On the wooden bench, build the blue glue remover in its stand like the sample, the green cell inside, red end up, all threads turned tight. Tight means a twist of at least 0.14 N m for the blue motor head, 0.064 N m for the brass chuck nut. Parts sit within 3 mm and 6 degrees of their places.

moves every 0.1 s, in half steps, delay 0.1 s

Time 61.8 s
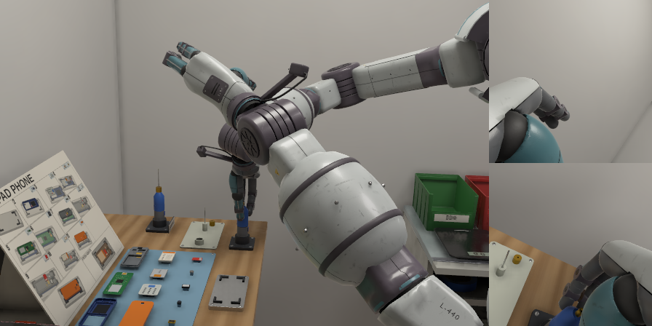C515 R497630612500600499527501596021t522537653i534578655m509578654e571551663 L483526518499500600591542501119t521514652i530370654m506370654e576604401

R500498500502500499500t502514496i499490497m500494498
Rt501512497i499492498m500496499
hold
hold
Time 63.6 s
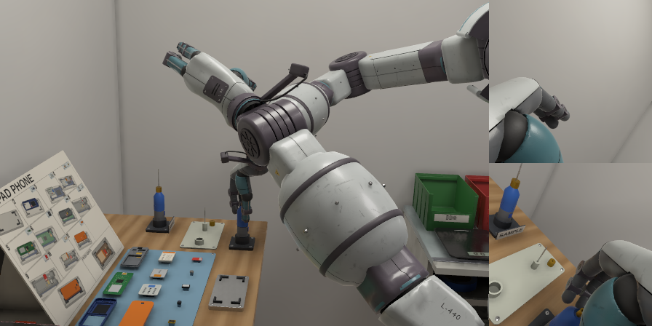C515 R497629612501600501465500594042t522527653i534589654m509589655e577545670 L483526518499500600591543501119t521514652i530370654m506370654e577604401

R503500501498396501500
R503498501497396502500e592462555
R503498501496398500500
R501498502496404500500e573466536
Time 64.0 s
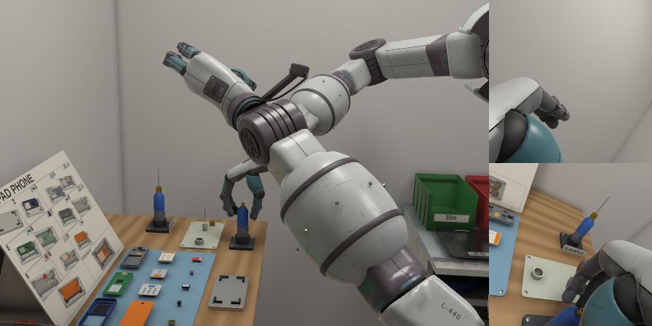C515 R498630612501600502409500542042t522527653i534590654m509589655e593536681 L483526518499500600591542501119t521514652i530370654m506370654e577604401

R499498503497410502500
R499498503496422500500
R501498502496438500500e518468510
R498498501496448500500
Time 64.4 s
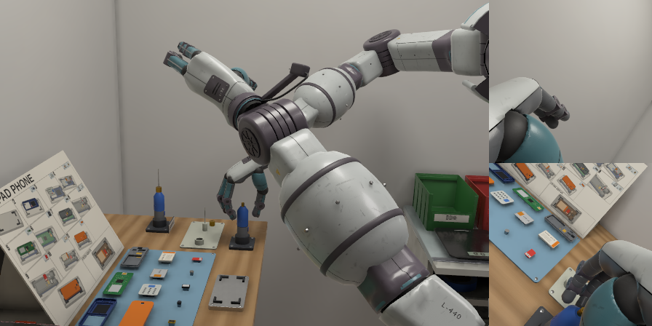C515 R498630613501600502402501481042t522527653i534590654m509589655e604530686 L483526518499500600591542501119t521514652i530370654m506370654e577604401

R498500501496450500500
R498500501496452500500e480460494
R498498501497456499500
R497498502499460498500
